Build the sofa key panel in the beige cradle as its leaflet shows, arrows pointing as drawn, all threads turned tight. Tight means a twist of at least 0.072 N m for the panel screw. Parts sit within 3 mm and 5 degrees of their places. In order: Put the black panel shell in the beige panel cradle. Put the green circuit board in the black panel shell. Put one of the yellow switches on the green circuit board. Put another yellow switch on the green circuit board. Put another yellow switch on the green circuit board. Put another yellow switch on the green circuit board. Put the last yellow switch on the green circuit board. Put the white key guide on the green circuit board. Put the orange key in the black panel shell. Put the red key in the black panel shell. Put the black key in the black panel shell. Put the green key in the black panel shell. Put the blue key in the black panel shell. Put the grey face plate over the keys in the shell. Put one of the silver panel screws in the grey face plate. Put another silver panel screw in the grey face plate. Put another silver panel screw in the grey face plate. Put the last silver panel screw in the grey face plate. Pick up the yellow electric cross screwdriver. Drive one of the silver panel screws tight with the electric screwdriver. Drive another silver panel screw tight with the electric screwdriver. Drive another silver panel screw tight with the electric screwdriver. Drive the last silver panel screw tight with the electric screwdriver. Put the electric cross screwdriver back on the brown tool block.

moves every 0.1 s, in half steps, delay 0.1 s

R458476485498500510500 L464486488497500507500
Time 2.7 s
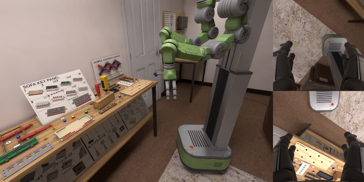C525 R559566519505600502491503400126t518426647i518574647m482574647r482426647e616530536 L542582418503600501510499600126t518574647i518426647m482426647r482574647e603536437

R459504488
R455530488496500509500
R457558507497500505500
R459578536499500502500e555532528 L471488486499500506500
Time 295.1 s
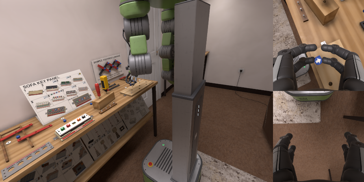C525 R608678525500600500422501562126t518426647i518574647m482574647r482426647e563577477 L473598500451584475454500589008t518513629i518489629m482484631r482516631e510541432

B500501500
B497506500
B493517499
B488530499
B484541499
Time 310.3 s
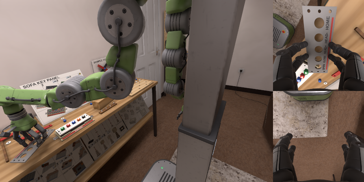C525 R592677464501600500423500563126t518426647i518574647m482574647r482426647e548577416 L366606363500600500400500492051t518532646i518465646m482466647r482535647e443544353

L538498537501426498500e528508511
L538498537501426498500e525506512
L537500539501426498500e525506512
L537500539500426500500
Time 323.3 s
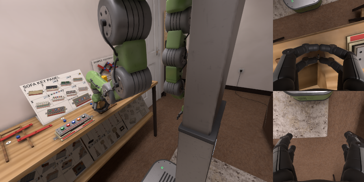C525 R592678464500600500423500563126t518426647i518574647m482574647r482426647e548576416 L427618436502600497419500441000t518508630i518495630m482490631r482509631e471557375

L499480497
L495466496500496500500
L487456490500488500500
L470458475500466500500
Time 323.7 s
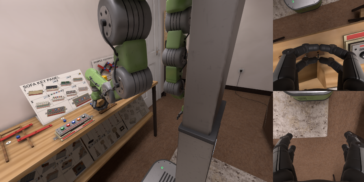C525 R592678464500600500423500563126t518426647i518574647m482574647r482426647e548576416 L426613435502600497420500440000t518508630i518495630m482490631r482509631e471556375

L450468461500444500500
L437480451500432500500
L429488445498426499500
L425492443498426499500
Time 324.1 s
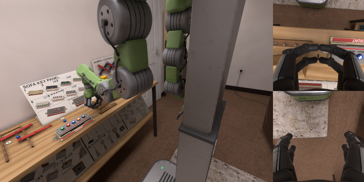C525 R592678464500600500423500563126t518426647i518574647m482574647r482426647e548576416 L415606427503600498452500412000t518508630i518495630m482490631r482509631e465554372

L425496443500424500500
L425498443500424500500
L428502442500426500500
L428506442499424502500
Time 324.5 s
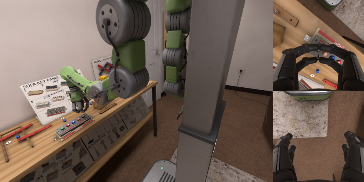C525 R592677464500600500423500563126t518426647i518574647m482574647r482426647e548576416 L399604415504600500506500400000t518508630i518495630m482490631r482509631e457554369

L428508442499424502500
L431510445499428502500
L435512450499434502500
L445510457499444502500
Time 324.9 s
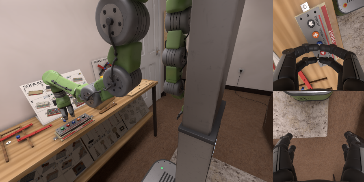C525 R592677464500600500423500563126t518426647i518574647m482574647r482426647e548576416 L384606403503600502557500418000t518508630i518495630m482490631r482509631e449554367

L457508464499456502500
L468506474500474500500
L477506483500490500500
L485504489
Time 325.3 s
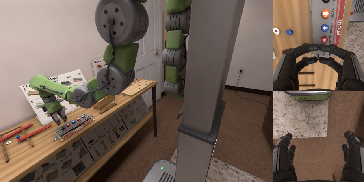C525 R592677464501600500423500563126t518426647i518574647m482574647r482426647e548576416 L375607396503600503578499437000t518508630i518495630m482490631r482509631e444552365

L494504495
L497502496501500503500
hold
hold
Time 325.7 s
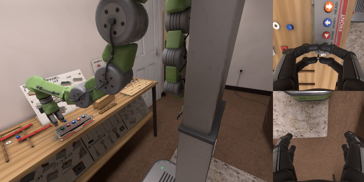C525 R592677464501600500423500563126t518426647i518574647m482574647r482426647e548576416 L373608395502600503578500437000t518508630i518495630m482490631r482509631e443552365

hold
L502514501
L503526499
L503524499
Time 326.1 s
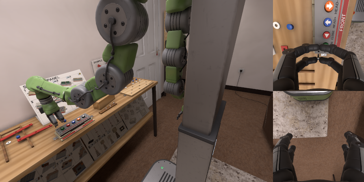C525 R592677464501600500423500563126t518426647i518574647m482574647r482426647e548576416 L373609395502600503578500437000t518508630i518495630m482490631r482509631e444553365

L500514500
L500510500500500500500
L501510498
L501508498
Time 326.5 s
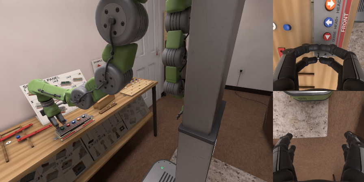C525 R592677464501600500423500563126t518426647i518574647m482574647r482426647e548576416 L373612395502600503578500437000t518508630i518495630m482490631r482509631e444554365

L500506500
hold
hold
hold
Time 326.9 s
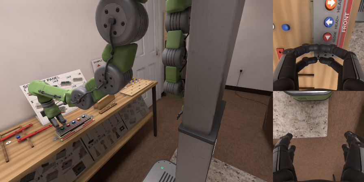C525 R592677464501600500423500563126t518426647i518574647m482574647r482426647e548576416 L373613395502600503578500437000t518508630i518495630m482490631r482509631e444554365

L500504500
L501506498
L501506498
L502506501
hold
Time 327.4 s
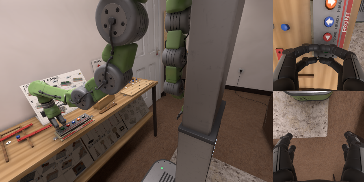C525 R592677464501600500423500563126t518426647i518574647m482574647r482426647e548576416 L373614395502600503578500437000t518508630i518495630m482490631r482509631e444554365

L500504500
hold
L501502498
Li500501499
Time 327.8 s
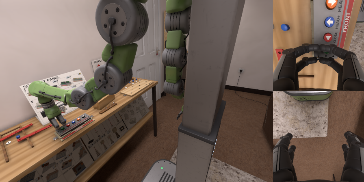C525 R592677464501600500423500563126t518426647i518574647m482574647r482426647e548576416 L373614395502600503578500437000t518508630i518495630m482490631r482509631e444554365

Lt500501500i500499499m500503498r500498498
Lt500505500i500494500m500498499r500502499
Lt500507501i500491500m500495499r500506499
Li500491501m500494500r500506500
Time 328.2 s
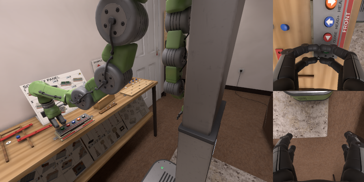C525 R592677464501600500423500563126t518426647i518574647m482574647r482426647e548576416 L373614395502600503578500437002t518511630i518492630m482490631r482510631e444554365

Lm500495500
hold
hold
L500500500
L500488500
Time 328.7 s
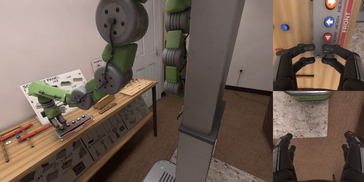C525 R592677464501600500423500563126t518426647i518574647m482574647r482426647e548576416 L373614395502600503578500437015t518515631i518485631m482484631r482515631e444554365

L500476500
L503482499
L503494499
hold
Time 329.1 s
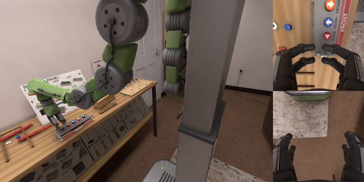C525 R592677464501600500423500563126t518426647i518574647m482574647r482426647e548576416 L374610395502600503578500437015t518515631i518485631m482484631r482516631e444553365

hold
L521500516500514500500t500502500i500498500m500499500r500501500
L547498535500528500500
Re494500493 L570496553500542500500i500499500e544502514
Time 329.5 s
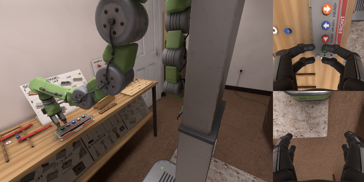C525 R592677464501600500423500563126t518426647i518574647m482574647r482426647e548576416 L378610398503600502571500430017t518517631i518483631m482484631r482516631e447555366

L587492565500552500500r500501500
L599494571500558500500
L606496571500562500500
L608498570498564499500
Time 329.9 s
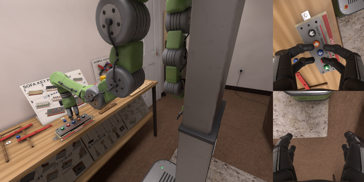C525 R592678464500600500423500563126t518426647i518574647m482574647r482426647e548576416 L398608413502600501537500407018t518517631i518483631m482483631r482517631e459557368

L608500566499562497500
L606504565501560498500
L603510563501560498500
L589514566501554498500
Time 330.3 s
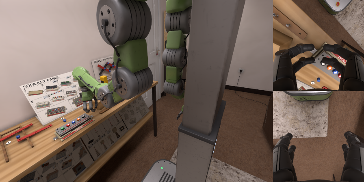C525 R592677464501600500423500563126t518426647i518574647m482574647r482426647e548576416 L421608427503600499492499400018t518517631i518483631m482483631r482517631e470558371

L569518565501548498500
L548520562501540498500
L533520557501532498500
L521516545503518499500
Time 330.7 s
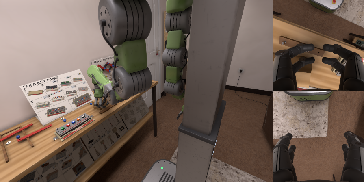C525 R592678464501600500423500563126t518426647i518574647m482574647r482426647e548576416 L433612441503600498462499408018t518517631i518483631m482483631r482517631e472558377

L513512533
L508508517
hold
hold
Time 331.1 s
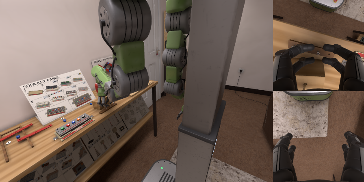C525 R592678464500600500423500563126t518426647i518574647m482574647r482426647e548576416 L435613445503600498459500409018t518517631i518483631m482483631r482517631e472557380

hold
hold
L500502500
L500512500
L500528500
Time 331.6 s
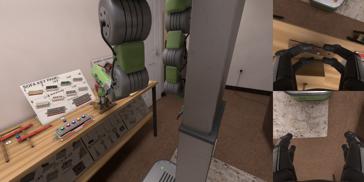C525 R592678464500600500423500563126t518426647i518574647m482574647r482426647e548576416 L434613446503600499459500409018t518517631i518483631m482483631r482517631e472558380

L500536500
L500534500
L501522498
L501510498500500500500
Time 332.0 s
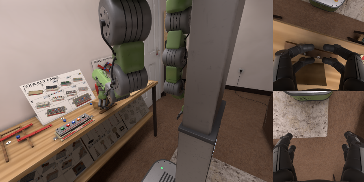C525 R592678464500600500423500563126t518426647i518574647m482574647r482426647e548576416 L434620446503600498459500409018t518517631i518483631m482483631r482517631e472559380

hold
hold
Lt500494500i500505500m500505500r500495500
hold
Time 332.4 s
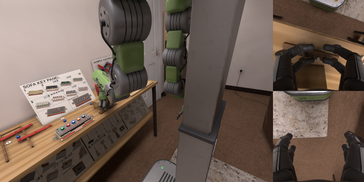C525 R592678464500600500423500563126t518426647i518574647m482574647r482426647e548576416 L435620446503600498459500409016t518516631i518484631m482484631r482516631e472559380

Li500505500m500505500r500495500
Lt500496500i500505500m500505500r500494500
Lt500497500i500505500m500505500r500495500
Lt500497500i500505500m500505500r500495500
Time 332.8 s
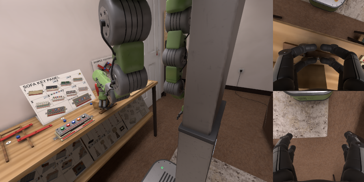C525 R592678464500600500423500563126t518426647i518574647m482574647r482426647e548576416 L434620446503600498459500409004t518510631i518490631m482490631r482510631e472559380

Lt500496500i500505500m500502500
Lt500496500i500505500m500500499r500499499
Lt500500499i500501499m500502498r500498498
Lt500500498i500503498m500505497r500495497
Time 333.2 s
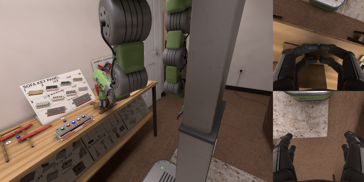C525 R592678464500600500423500563126t518426647i518574647m482574647r482426647e548576416 L435620446503600498459500409000t518507631i518494631m482490631r482509631e472559380

hold
hold
L501500498
L500498500
L500496500
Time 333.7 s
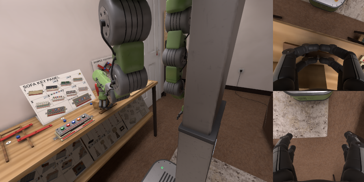C525 R592678464500600500423500563126t518426647i518574647m482574647r482426647e548576416 L435620446503600498460500409000t518508630i518495630m482490631r482509631e472559380

L498494499
L501492498
L501490498
L501486498
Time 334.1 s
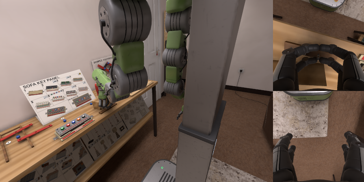C525 R592678464500600500423500563126t518426647i518574647m482574647r482426647e548576416 L434619446503600498460500409000t518508630i518495630m482490631r482509631e472559380

L499480497
L498468495500496500500
Re494500493 L493456488500490500500e497474496
L478454461500476500500
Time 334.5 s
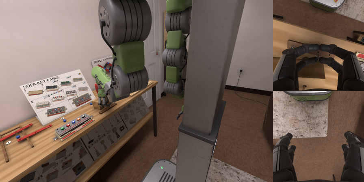C525 R592678464500600500423500563126t518426647i518574647m482574647r482426647e548576416 L434613445503600499460500408000t518508630i518495630m482490631r482509631e472558380

L462462434500460500500
L442474416498448499500
L427486411498442499500
L417494413498442499500
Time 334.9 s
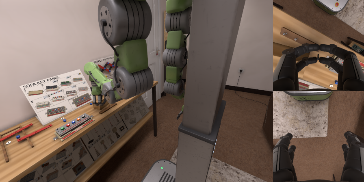C525 R592678464500600500423500563126t518426647i518574647m482574647r482426647e548576416 L425604431504600500491500400000t518508630i518495630m482490631r482509631e470556371

L415498416499442502500
L414502420499442502500
L414506420497442501500
L417508422497444501500
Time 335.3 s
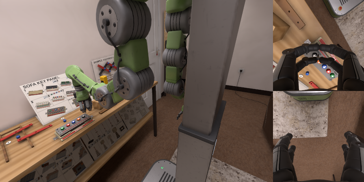C525 R592677464500600500423500563126t518426647i518574647m482574647r482426647e548576416 L406604414504600502534500406000t518508630i518495630m482490631r482509631e463557366

L423512424499446502500
L432514428499452502500
L444512436499458502500
L455510446499466502500
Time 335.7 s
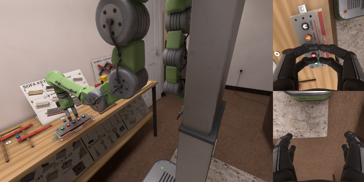C525 R592677464500600500423500563126t518426647i518574647m482574647r482426647e548576416 L391606398503600502567500425000t518508630i518495630m482490631r482509631e456558363

L464510454499474502500
L473508468500484500500
L482506478
L487504485
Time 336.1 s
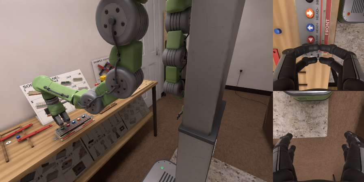C525 R592677464501600500423500563126t518426647i518574647m482574647r482426647e548576416 L383607389503600503578499438000t518508630i518495630m482490631r482509631e452557361

L495504491
hold
L500502500
L500502500
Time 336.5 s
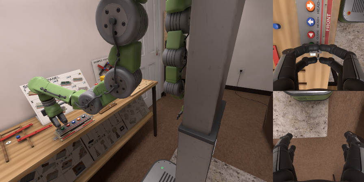C525 R592677464501600500423500563126t518426647i518574647m482574647r482426647e548576416 L382607388503600502578500438000t518508630i518495630m482490631r482509631e452557360

hold
L501504498
L501516498
L502526501
L502522501501500503500
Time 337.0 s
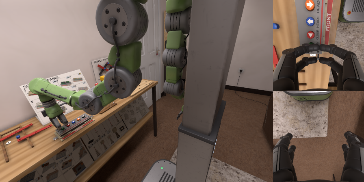C525 R592677464501600500423500563126t518426647i518574647m482574647r482426647e548576416 L382610388503600502578499438000t518508630i518495630m482490631r482509631e452558360

L501516498
L501510498
L500508500500500500500
L500508500
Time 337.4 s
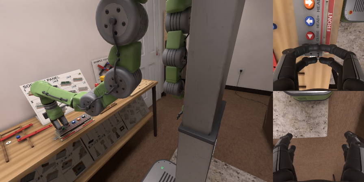C525 R592677464501600500423500563126t518426647i518574647m482574647r482426647e548576416 L382612388502600503578500438000t518508630i518495630m482490631r482509631e453559360

L500508500
hold
hold
hold
L503506499
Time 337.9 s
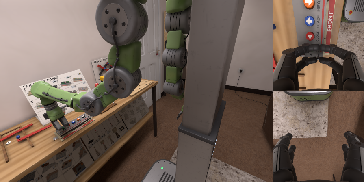C525 R592677464501600500423500563126t518426647i518574647m482574647r482426647e548576416 L382613388502600503578500438000t518508630i518495630m482490631r482509631e453559360

L503508499
L503508499
L500506500
hold
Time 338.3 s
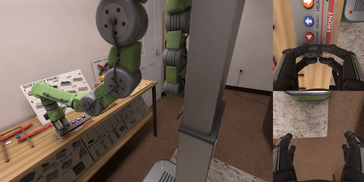C525 R592677464501600500423500563126t518426647i518574647m482574647r482426647e548576416 L382614388502600503578500438000t518508630i518495630m482490631r482509631e453559360

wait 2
Li500500499m500504498r500496498
Lt500503500i500496500m500500499r500500499
Lt500506500i500492500m500496499r500505499
Lt500507501i500491500m500494499r500506499
Li500493501r500506500
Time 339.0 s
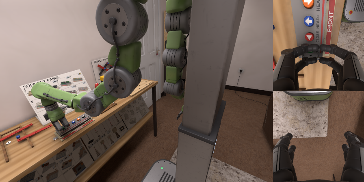C525 R592677464501600500423500563126t518426647i518574647m482574647r482426647e548576416 L382614388502600503578500438003t518510630i518492630m482490631r482510631e453559360

hold
Lt500501500
Li500499500
L501494498
L501480498
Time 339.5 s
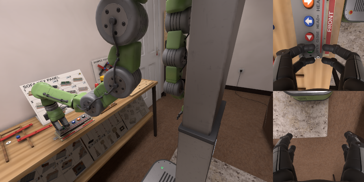C525 R592677464501600500423500563126t518426647i518574647m482574647r482426647e548576416 L382614388502600503578500438014t518515631i518485631m482484630r482516631e453559360

L500478500
hold
hold
hold
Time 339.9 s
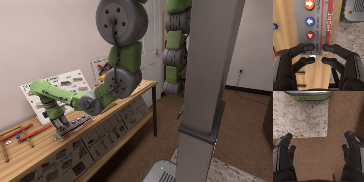C525 R592677464501600500423500563126t518426647i518574647m482574647r482426647e548576416 L382610388502600503578500438015t518516631i518484631m482484630r482516631e453558360

L519498516500514500500t500501500i500499500m500499500r500501500
L542496537500530500500
L562496556500544500500
Re494500493 L575496566500554500500t500501500i500499500e539492516
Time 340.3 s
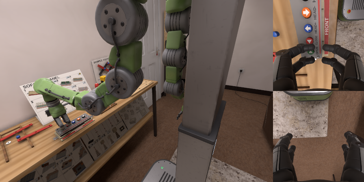C525 R592677464501600500423500563126t518426647i518574647m482574647r482426647e548576416 L388610393502600502568500427016t518516631i518484631m482483630r482516631e458559362

L584494575501560498500
L592494578501564498500
L593496579500566500500
L593500579501566498500
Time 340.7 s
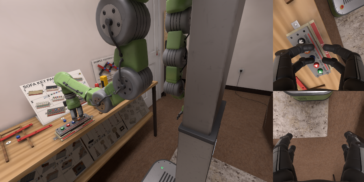C525 R592677464501600500423500563126t518426647i518574647m482574647r482426647e548577416 L406608409503600501529500404018t518517631i518483631m482483630r482517631e467559365

L592504578501566498500
L588506581501566498500
L579512586501564498500
L567516589501560498500
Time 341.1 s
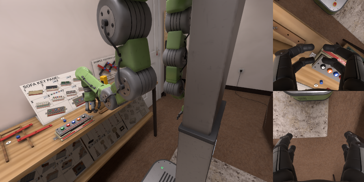C525 R592677464501600500423500563126t518426647i518574647m482574647r482426647e548577416 L425608426503600499481500402018t518517631i518483631m482483630r482517631e473559370

L554518583501554498500
L544516576503548499500
L534514564503538499500
L526512552502528501500
